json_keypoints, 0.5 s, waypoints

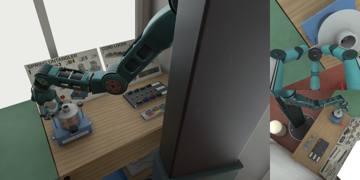R 307 485 163, 1 0 -100, -67 -74 0, 33, tips 0 -25 152, 21 12 152, -21 12 152. Base. Camera -381 247 759, 78 -18 -60, -23 -97 0
{"arm": {"points": [306.4, 484.6, 282.8, 324.8, 504.2, 162.9, 289.5, 464.8, 162.7], "thumb": [0.0, -25.0, 152.4], "index": [21.1, 12.2, 152.4], "middle": [-21.4, 12.4, 152.0]}, "base": [0.0, 0.0, 0.000]}

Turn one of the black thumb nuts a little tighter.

{"arm": {"points": [306.5, 483.4, 281.7, 322.0, 499.8, 161.8, 292.3, 466.8, 161.6], "thumb": [0.0, -20.0, 152.4], "index": [17.1, 10.2, 152.4], "middle": [-18.4, 10.4, 152.0]}, "base": [0.2, 0.0, 0.000]}
